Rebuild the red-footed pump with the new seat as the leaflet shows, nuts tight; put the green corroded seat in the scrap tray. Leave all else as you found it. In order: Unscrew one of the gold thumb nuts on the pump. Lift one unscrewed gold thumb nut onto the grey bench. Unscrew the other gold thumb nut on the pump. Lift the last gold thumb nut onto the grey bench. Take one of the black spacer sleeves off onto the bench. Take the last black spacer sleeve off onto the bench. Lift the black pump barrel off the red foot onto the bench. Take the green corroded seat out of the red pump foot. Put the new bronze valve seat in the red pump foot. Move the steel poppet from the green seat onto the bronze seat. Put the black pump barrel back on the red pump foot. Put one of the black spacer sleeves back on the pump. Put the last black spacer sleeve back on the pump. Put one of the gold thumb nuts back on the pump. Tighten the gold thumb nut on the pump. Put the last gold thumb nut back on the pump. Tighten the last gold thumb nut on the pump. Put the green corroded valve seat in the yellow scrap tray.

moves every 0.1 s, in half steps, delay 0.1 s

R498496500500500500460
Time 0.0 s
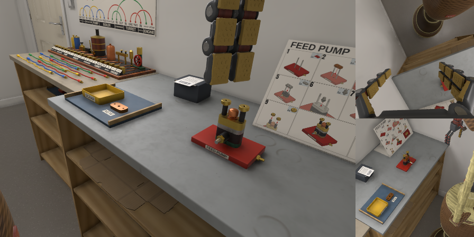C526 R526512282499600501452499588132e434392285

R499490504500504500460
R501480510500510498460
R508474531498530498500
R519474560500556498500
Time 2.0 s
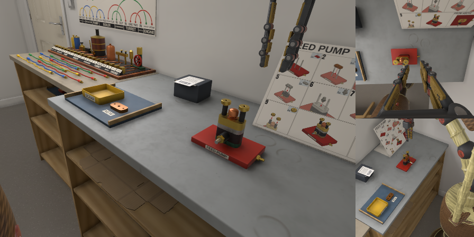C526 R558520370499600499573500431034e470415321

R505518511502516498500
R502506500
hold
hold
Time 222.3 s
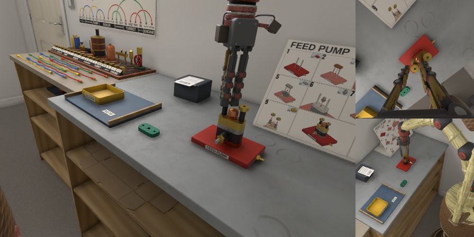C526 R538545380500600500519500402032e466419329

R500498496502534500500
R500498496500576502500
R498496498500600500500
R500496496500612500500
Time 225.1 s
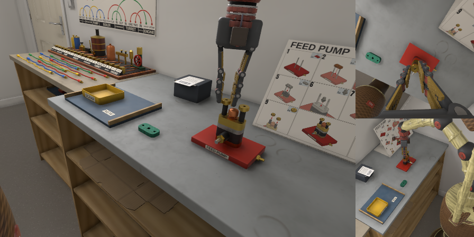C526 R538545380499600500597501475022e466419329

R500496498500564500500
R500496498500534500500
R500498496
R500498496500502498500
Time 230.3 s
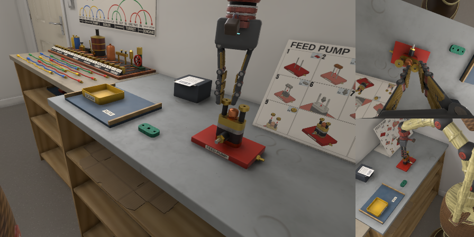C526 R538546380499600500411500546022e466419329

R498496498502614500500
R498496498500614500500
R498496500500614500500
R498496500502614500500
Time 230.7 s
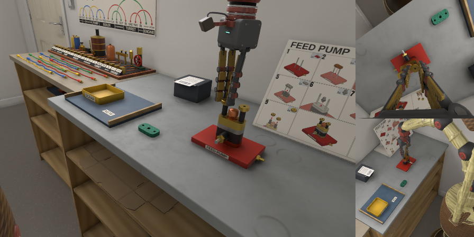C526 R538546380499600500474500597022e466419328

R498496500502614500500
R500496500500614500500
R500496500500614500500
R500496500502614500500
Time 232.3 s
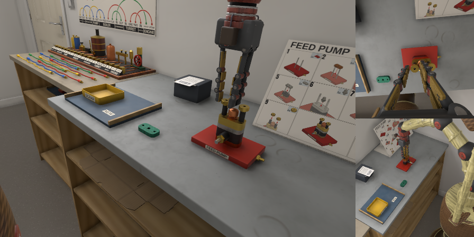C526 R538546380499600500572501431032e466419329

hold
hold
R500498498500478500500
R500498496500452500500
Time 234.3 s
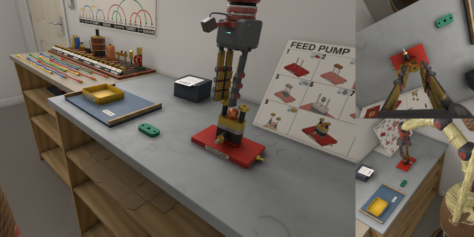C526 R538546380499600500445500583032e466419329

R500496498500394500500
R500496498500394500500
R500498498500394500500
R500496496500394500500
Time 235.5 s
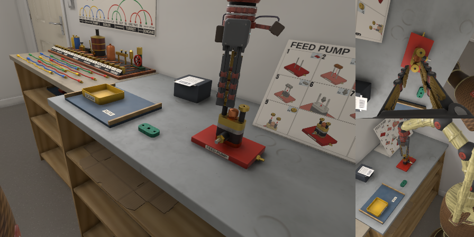C526 R538546380499600500474499403032e466419329

R498496498502488500500
R498496496500532500500
R500496498500570500500
R500496498500594500500
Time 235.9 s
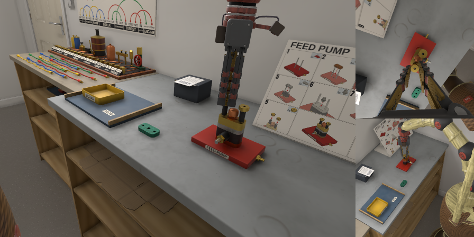C526 R538546380499600500474500403023e466419329

R498496498500606500500
R498496498500606500500
R498496498502606500500
R498496498502606500500
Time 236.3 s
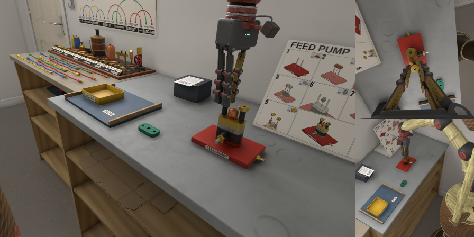C526 R538546380499600500415499448022e466419329

R498496498502606500500
R498496498500606500500
R500496498500606500500
R500496498502604500500
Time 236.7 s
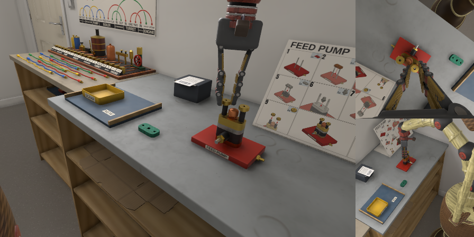C526 R538546380499600500403499522022e466419329

R500496498502604500500
R500496498500606500500
R500496498500606500500
R500496498500606500500
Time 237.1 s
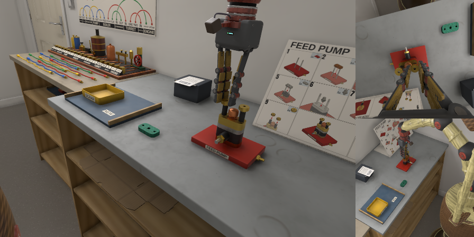C526 R538546380499600500446500584022e466419329

R500496498502606498500
R500496498500606498500
R500496498500606500500
R500496498500606500500
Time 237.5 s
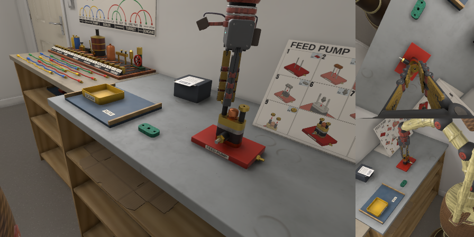C526 R538546380499600500519500598022e466419329

R500496498502606500500
R500496498502606498500
R500496498500608498500
R500496496500610500500
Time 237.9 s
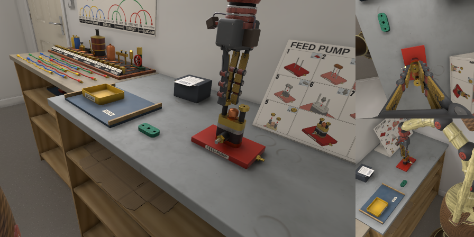C526 R538546380499600500581500558023e466419329

R500496496500610500500
R500496496500608500500
R500496498500596498500
R500496496500586498500
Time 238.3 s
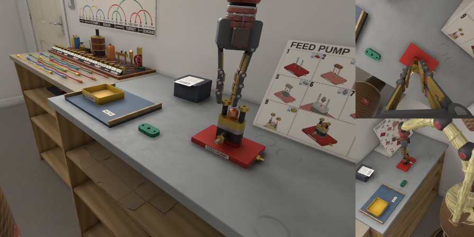C526 R538546380499600500599501485023e466420329

R500496496500574500500
R498496496502564500500
R500496498502546500500
R500496498500532500500
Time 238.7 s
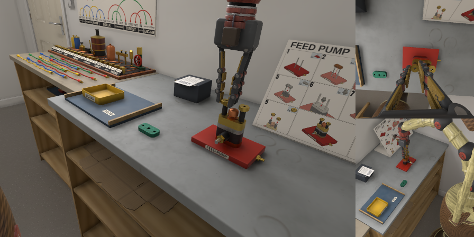C526 R538546380499600500580501440023e466419329

R500496498500518500500
hold
R500496496
R500496496500502500500
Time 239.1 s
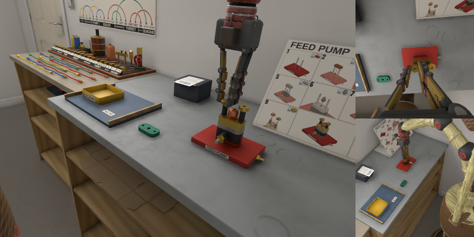C526 R538546380499600500573501432022e466419329

hold
hold
R500496496500500500511
hold
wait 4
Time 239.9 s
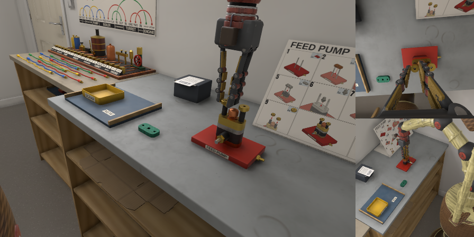C526 R538546380499600500573501432028e466419328

hold
hold
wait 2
R500482498
R496468499500498500516
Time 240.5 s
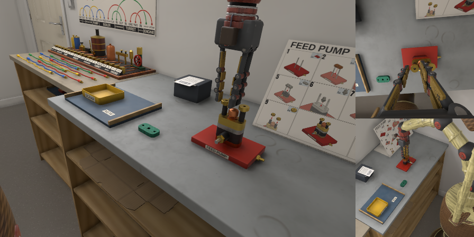C526 R538546380499600500573501432033e466419329

R484462500500488500500
R466470502500472500500
R441486509500448500500
R415504514500424500500
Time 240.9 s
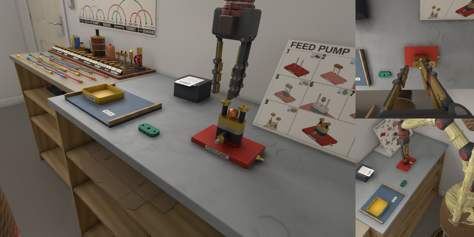C526 R535540381499600500579501439039e462416327

R397524517500410500500
R392534519500404500500
R391542517500402502500
R395548517500404502500
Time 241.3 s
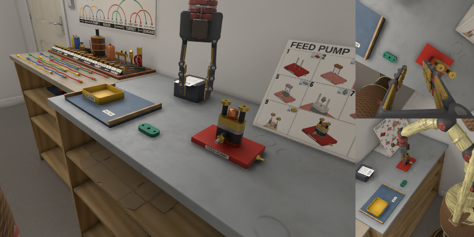C526 R515544385500600500600500496049e452411328

R401558516502410502500
R409566515502418502500
R429574511500436502500
R451576508500454502500
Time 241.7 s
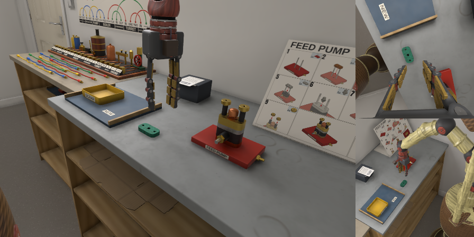C526 R494557388500600500581500559049e445412332

R474560503500476502500
R490538499502490500500
R498516496
R498502496
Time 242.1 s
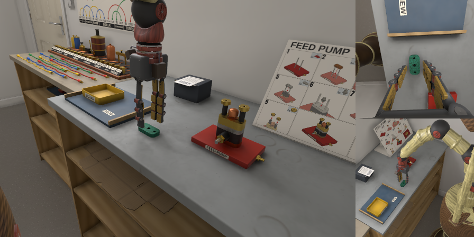C526 R487570390500600499566501575049e447418338

hold
hold
R500506498
R500514498
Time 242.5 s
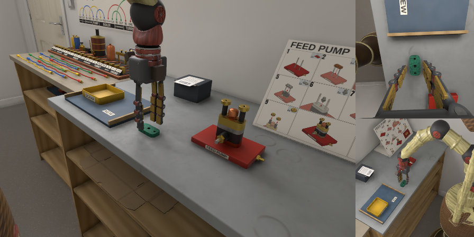C526 R487571390500600500566500575049e447418339

R498518498
R498516498
R498510496
R500500496
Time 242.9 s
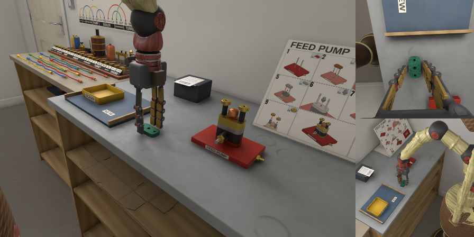C526 R487575390500600500566500575049e448421340

hold
R500496498500500502460
R500496498500500502460
R500496498500500500460
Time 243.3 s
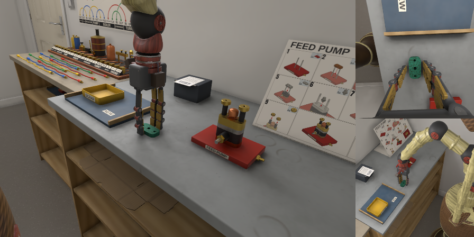C526 R487575390499600500566500575049e448421340

hold
R498498496500500500460
R500498496500500500464
hold
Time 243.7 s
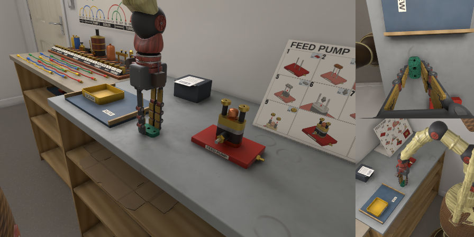C526 R487575390499600500566501575036e449421340

hold
Re510494515
Re510494515
hold
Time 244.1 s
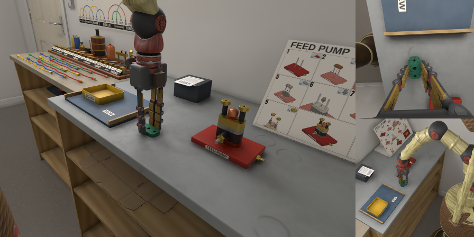C526 R487575390499600500566501575036e449421341

hold
R498486498
R496474500
R488458514502490500500
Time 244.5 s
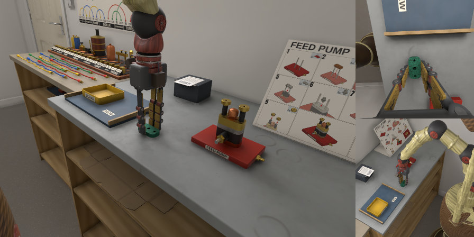C526 R487575390499600500566501575036e449420341

R471448528500476500500
R450448550500458500500
R432454571500444500500
R423464582500436500500
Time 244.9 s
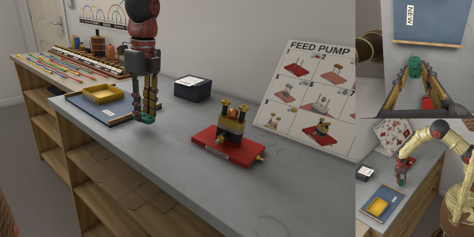C526 R481566396499600500552500585036e443415341

R422470586500434500500
R420474586502432502500
R420476586502432502500
R420480584502432502500
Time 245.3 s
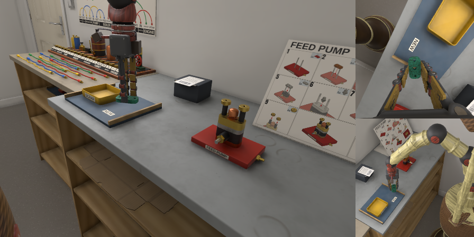C526 R465560414500600499507501600036e434415347

R418480587502432502500
R418484587502430502500
R420486586502432500500
R425498578502438500500
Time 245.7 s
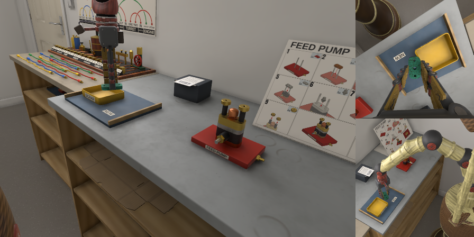C526 R448557433499600500458500591036e426418356

R436508566502446502500
R457516544502464502500
R480518521502482502500
R495510505502492500500
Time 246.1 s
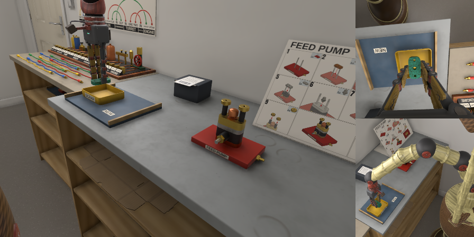C526 R434559447499600500427500568036e420425365

hold
R498494498500500500500
R498496496
hold
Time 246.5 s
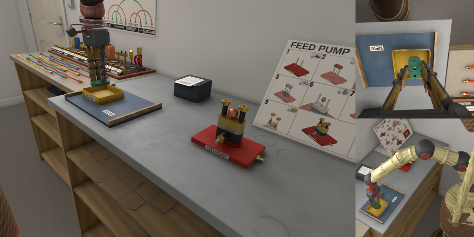C526 R434561448499600500424499565036e419426366

R502498498
R509506493
R515518488
R511534489
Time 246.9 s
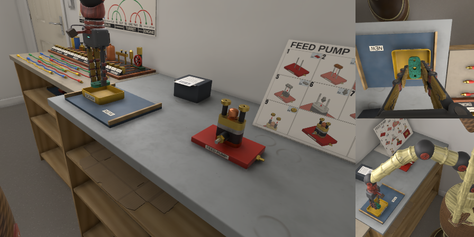C526 R434562448499600500425500566036e420426366

R503544494
R500540496
R500526500502500500510
hold
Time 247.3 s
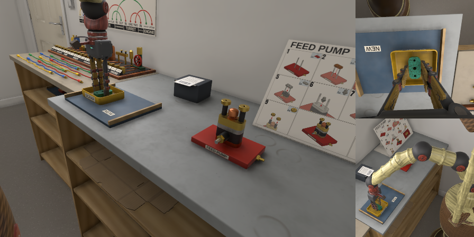C526 R436571447499600500425500566036e421431369

R500500496
hold
hold
hold
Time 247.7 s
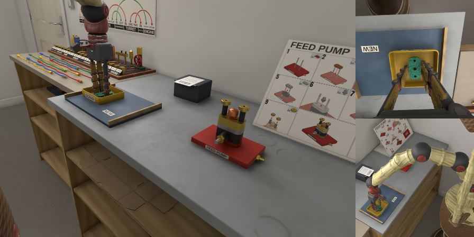C526 R436572447499600500425499566041e422432370

hold
hold
R500484496
R500470496
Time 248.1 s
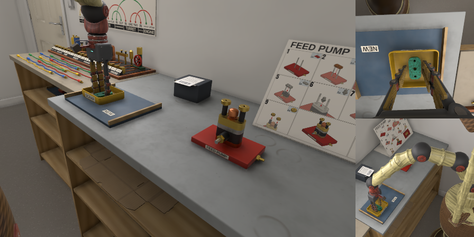C526 R436572447499600500425499566046e422432369

R500446498
R500426496500500500540
R497402492500500500540
R496392482500500500540
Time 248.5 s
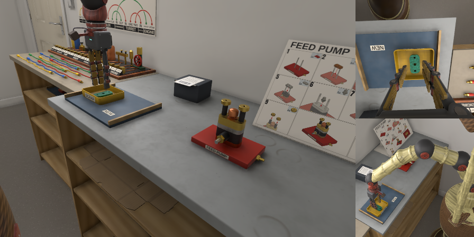C526 R436560447499600501425499566046e421426366

R492390465500500500540
R488398449498500500540
R486412437498500500536
R486428435
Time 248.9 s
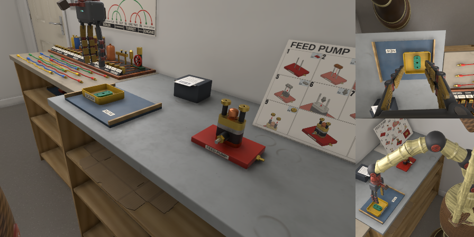C526 R434539439499600501425499566067e418413353

R487450447
R492468467
R496486484
hold
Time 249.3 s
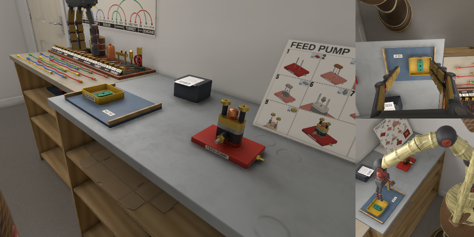C526 R432530430499600501424499566091e416405342

hold
hold
hold
hold
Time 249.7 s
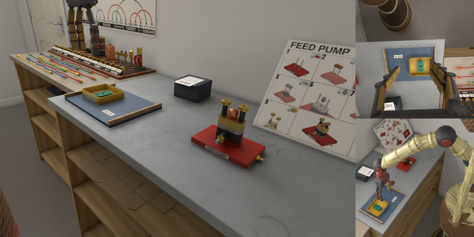C526 R432530430499600500425499566091e416405341

hold
hold
hold
hold
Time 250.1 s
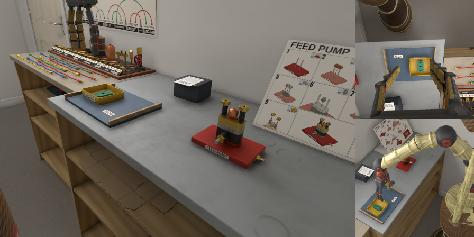C526 R432530430499600500425499566091e416405341

hold
hold
hold
hold
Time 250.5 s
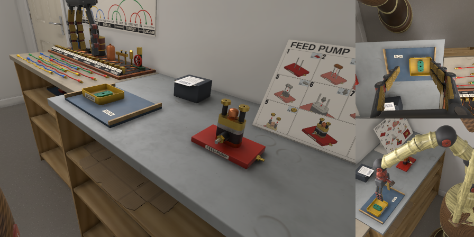C526 R432530430499600500425499566091e416405341

done
